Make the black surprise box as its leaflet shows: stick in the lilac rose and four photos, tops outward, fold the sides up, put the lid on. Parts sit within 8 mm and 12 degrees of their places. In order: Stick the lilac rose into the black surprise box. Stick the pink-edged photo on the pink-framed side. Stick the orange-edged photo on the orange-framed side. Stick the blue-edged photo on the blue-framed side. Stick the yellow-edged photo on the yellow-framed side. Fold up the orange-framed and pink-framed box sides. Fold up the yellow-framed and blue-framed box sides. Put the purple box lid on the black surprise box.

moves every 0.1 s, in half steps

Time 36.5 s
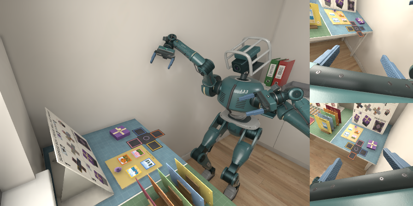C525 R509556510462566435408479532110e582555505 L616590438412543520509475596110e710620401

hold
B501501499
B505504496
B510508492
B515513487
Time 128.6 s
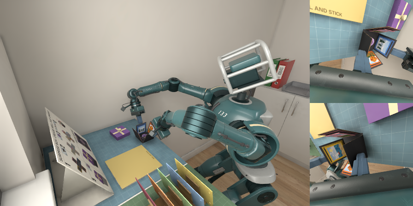C525 R483647468529587461448549570000e535591521 L500642443465581547452441565000e533562352

R495538507 L492500509
R497536503 L484500521
R498528501 L478500529
R500520500 L478500532
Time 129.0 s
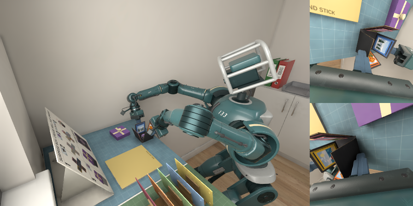C525 R483654469529587461448549571000e535595521 L497642447465581547452442565000e532563355

R500510500 L479502531
L481504527
L481506524
L484506521
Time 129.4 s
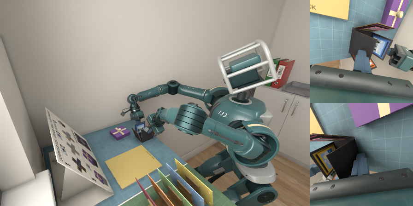C525 R483656470529587461448549571000e535596521 L493643453465581547452442565000e529565361

L490504513
L497500505
hold
hold
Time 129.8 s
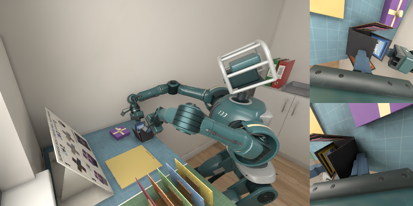C525 R483656469529587461448548571000e535596521 L492643454465581547452441565000e528566363

hold
L492506509
L484510519500498500500
R500500500 L484514521
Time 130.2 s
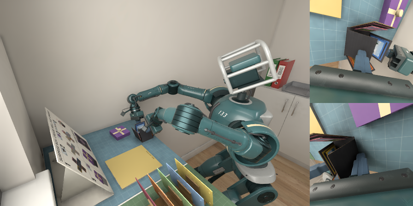C525 R483656469529587461448548571000e535596521 L491644456465581547451441565000e527567365

L486516517
L489514515
L491510511
L495506507
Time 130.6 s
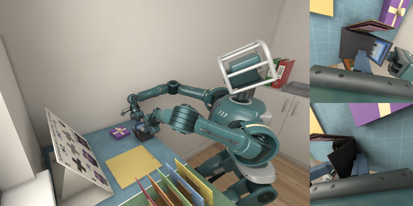C525 R483656469529587461448548571000e535596521 L488647459465581547451442565000e526570368

hold
hold
hold
hold
